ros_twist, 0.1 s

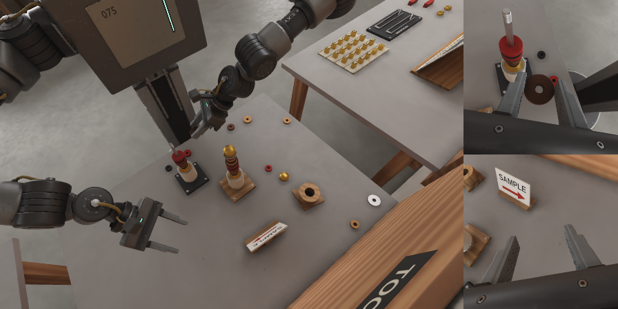R 581 -223 189, 53 47 -70, 67 -75 0, 59. L 339 -22 217, -30 -64 -71, -91 42 0, 38. Base. Camera 788 -123 756, -48 22 -85, 57 81 -11

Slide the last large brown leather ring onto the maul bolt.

right_twist: {linear: {x: 0.000, y: 0.000, z: 0.000}, angular: {x: 0.00, y: 0.00, z: 0.00}}
right_gripper: {position: 0.059}
left_twist: {linear: {x: 0.079, y: -0.149, z: 0.166}, angular: {x: -0.01, y: -0.08, z: 0.54}}
left_gripper: {position: 0.028}
cmd_vel: {linear: {x: 0.000, y: 0.000}, angular: {z: 0.00}}
